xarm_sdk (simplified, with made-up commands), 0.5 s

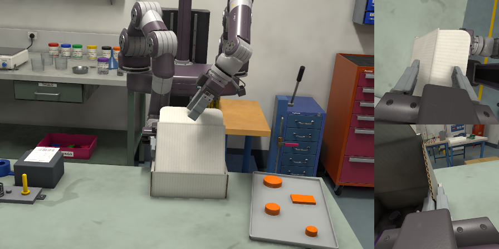R 495 -98 111, 99 0 -12, 0 -100 1, 6. L 496 9 248, -2 -54 -84, -100 3 1, 66. Base. Camera 1756 -102 657, -94 7 -34, 6 100 5
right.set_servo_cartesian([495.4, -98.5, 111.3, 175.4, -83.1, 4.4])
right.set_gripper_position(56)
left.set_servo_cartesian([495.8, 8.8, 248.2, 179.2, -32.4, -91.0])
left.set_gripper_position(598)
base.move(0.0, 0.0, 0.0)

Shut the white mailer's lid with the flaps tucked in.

right.set_servo_cartesian([496.5, -98.6, 111.5, 175.7, -82.7, 3.9])
right.set_gripper_position(34)
left.set_servo_cartesian([497.5, 8.5, 201.8, 179.3, -32.2, -91.2])
left.set_gripper_position(599)
